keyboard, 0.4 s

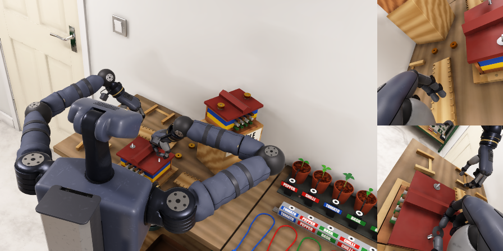R -38 1028 1153, 0 100 0, -65 0 76, 7, tips 18 31 107, 19 61 108, 7 45 64, -10 42 57, -22 41 52. L -174 1060 1393, 0 100 0, -99 0 12, 40, tips 15 -20 124, 24 -74 125, 6 -75 125, -10 -40 66, -22 -39 59. Base. Camera 1153, 4 61 79, 100 -7 0

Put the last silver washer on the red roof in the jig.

R> d1 f2 w1 k2 j2 x7
